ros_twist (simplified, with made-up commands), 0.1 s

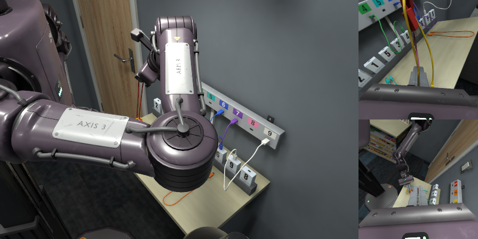R 342 109 403, -34 66 -67, 64 69 34, 2. L 305 197 72, 86 -25 -45, -45 -79 -42, 3. Base. Camera 280 -587 796, 20 75 -63, 97 -26 0

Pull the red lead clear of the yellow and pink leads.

right_twist: {linear: {x: 0.000, y: 0.000, z: 0.000}, angular: {x: 0.00, y: 0.00, z: 0.00}}
right_gripper: {position: 0.000}
left_twist: {linear: {x: 0.000, y: 0.000, z: 0.000}, angular: {x: 0.00, y: 0.00, z: 0.00}}
left_gripper: {position: 0.000}
cmd_vel: {linear: {x: 0.000, y: 0.000}, angular: {z: 0.00}}
